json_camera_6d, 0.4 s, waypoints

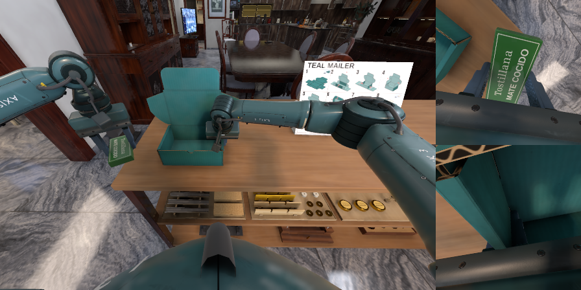R 17 -10 591, 1 42 91, -100 0 1, 9. L -286 7 425, 0 74 67, -88 32 -35, 55. Base. Head 0 42. Camera 1225, 0 -74 -67
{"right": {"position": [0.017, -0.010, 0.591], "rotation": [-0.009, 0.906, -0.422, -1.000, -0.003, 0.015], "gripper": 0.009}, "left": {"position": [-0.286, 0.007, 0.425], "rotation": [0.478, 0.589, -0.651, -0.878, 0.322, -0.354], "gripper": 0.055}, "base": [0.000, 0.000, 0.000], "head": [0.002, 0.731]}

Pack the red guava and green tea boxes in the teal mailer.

{"right": {"position": [0.016, -0.008, 0.594], "rotation": [-0.009, 0.911, -0.413, -1.000, -0.004, 0.014], "gripper": 0.007}, "left": {"position": [-0.285, 0.007, 0.424], "rotation": [0.478, 0.588, -0.652, -0.878, 0.322, -0.354], "gripper": 0.046}, "base": [0.000, 0.000, 0.000], "head": [0.003, 0.731]}
